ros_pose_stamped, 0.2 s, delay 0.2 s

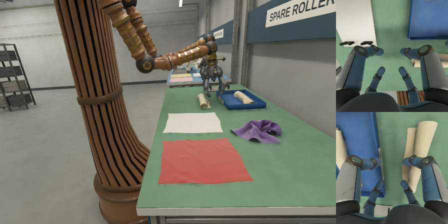R 649 14 888, 10 0 -99, -69 72 -7, 87, tips 0 -53 178, 53 1 179, 0 54 179, -53 0 179. L 647 247 938, 0 -1 -100, 70 -72 0, 70, tips 0 45 179, 44 0 179, 0 -45 179, -44 0 179. Base. Camera 433 -1133 1186, -9 93 -34, 100 7 -7
right_pose: {position: {x: 0.6487, y: 0.0143, z: 0.8882}, orientation: {x: -0.375, y: 0.926, z: -0.018, w: 0.048}}
right_gripper: {position: 0.0873}
right_thumb: {thumb_x: 0.0000, thumb_y: -0.0527, thumb_z: 0.1783}
right_index: {index_x: 0.0530, index_y: 0.0007, index_z: 0.1794}
right_middle: {middle_x: 0.0001, middle_y: 0.0542, middle_z: 0.1794}
right_ring: {ring_x: -0.0530, ring_y: 0.0004, ring_z: 0.1791}
left_pose: {position: {x: 0.6475, y: 0.2468, z: 0.9384}, orientation: {x: 0.926, y: 0.377, z: -0.001, w: 0.002}}
left_gripper: {position: 0.0695}
left_thumb: {thumb_x: 0.0000, thumb_y: 0.0446, thumb_z: 0.1789}
left_index: {index_x: 0.0444, index_y: -0.0003, index_z: 0.1789}
left_middle: {middle_x: 0.0002, middle_y: -0.0445, middle_z: 0.1787}
left_ring: {ring_x: -0.0445, ring_y: -0.0001, ring_z: 0.1786}
base: {forward: 0.0000, left: 0.0000, turn_left: 0.000}

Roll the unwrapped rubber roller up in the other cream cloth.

right_pose: {position: {x: 0.6133, y: 0.0148, z: 0.8851}, orientation: {x: -0.367, y: 0.930, z: -0.005, w: 0.011}}
right_gripper: {position: 0.0856}
right_index: {index_x: 0.0532, index_y: 0.0000, index_z: 0.1795}
right_middle: {middle_x: -0.0003, middle_y: 0.0524, middle_z: 0.1795}
right_ring: {ring_x: -0.0533, ring_y: 0.0002, ring_z: 0.1791}
left_pose: {position: {x: 0.6475, y: 0.2467, z: 0.9384}, orientation: {x: 0.926, y: 0.377, z: -0.001, w: 0.002}}
left_gripper: {position: 0.0700}
left_thumb: {thumb_x: 0.0000, thumb_y: 0.0445, thumb_z: 0.1789}
left_index: {index_x: 0.0441, index_y: -0.0003, index_z: 0.1788}
left_middle: {middle_x: 0.0002, middle_y: -0.0438, middle_z: 0.1787}
left_ring: {ring_x: -0.0439, ring_y: -0.0001, ring_z: 0.1786}
base: {forward: -0.0001, left: 0.0002, turn_left: 0.000}
